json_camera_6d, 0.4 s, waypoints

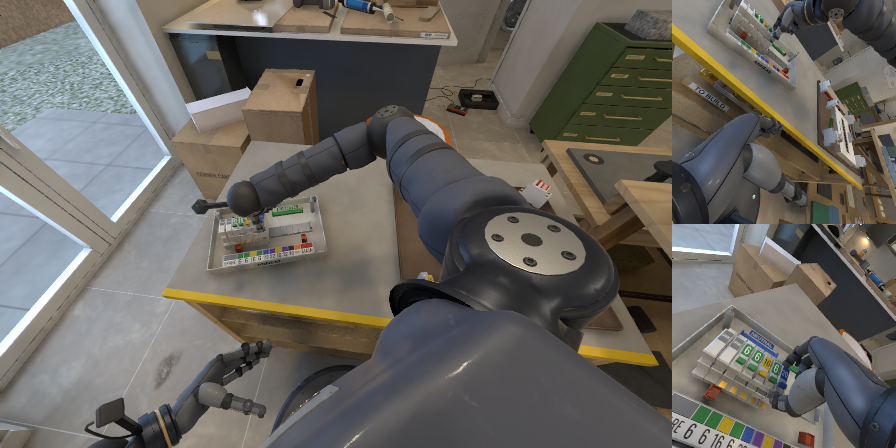R -217 -12 715, -1 61 79, -18 -78 60, 26, tips 14 19 124, 14 73 125, 6 45 63, -10 42 56, -22 42 51. L -133 271 447, 98 3 20, 16 46 -87, 96, tips 15 12 123, 21 -106 124, 4 -106 125, -13 -107 122, -28 -104 102. Base. Head -43 53. Camera 636, 0 -61 -79
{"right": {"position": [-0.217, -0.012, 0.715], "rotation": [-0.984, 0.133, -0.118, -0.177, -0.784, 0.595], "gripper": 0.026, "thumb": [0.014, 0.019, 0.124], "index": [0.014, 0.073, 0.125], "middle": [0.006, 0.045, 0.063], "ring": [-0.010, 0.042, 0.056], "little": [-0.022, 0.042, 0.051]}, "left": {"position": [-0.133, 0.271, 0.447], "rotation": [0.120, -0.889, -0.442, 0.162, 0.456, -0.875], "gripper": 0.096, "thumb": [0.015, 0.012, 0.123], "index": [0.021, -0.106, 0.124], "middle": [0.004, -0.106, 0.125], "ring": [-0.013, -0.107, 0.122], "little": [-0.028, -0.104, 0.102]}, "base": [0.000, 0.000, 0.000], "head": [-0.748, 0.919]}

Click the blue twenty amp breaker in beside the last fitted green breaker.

{"right": {"position": [-0.216, 0.003, 0.733], "rotation": [-0.984, 0.135, -0.115, -0.177, -0.781, 0.599], "gripper": 0.011, "thumb": [0.015, 0.033, 0.122], "index": [0.016, 0.059, 0.122], "middle": [0.007, 0.045, 0.063], "ring": [-0.011, 0.043, 0.056], "little": [-0.021, 0.041, 0.051]}, "left": {"position": [-0.133, 0.270, 0.447], "rotation": [0.120, -0.890, -0.441, 0.161, 0.456, -0.875], "gripper": 0.096, "thumb": [0.015, 0.012, 0.123], "index": [0.021, -0.106, 0.124], "middle": [0.004, -0.106, 0.125], "ring": [-0.013, -0.107, 0.122], "little": [-0.028, -0.104, 0.102]}, "base": [0.000, 0.000, 0.000], "head": [-0.747, 0.919]}
